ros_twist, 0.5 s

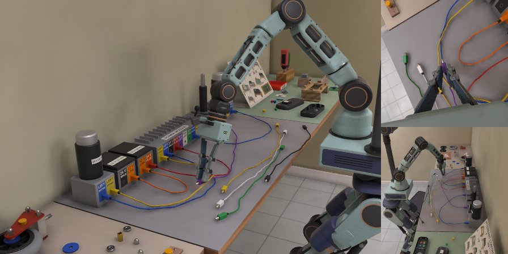R 410 416 70, 9 37 -92, 97 -22 1, 12. Base. Camera -190 1489 661, 48 -81 -33, -86 -50 -3

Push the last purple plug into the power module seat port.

twist: {linear: {x: 0.099, y: -0.152, z: 0.018}, angular: {x: 0.01, y: 0.01, z: -0.72}}
gripper: {position: 0.000}
cmd_vel: {linear: {x: 0.000, y: 0.000}, angular: {z: 0.000}}
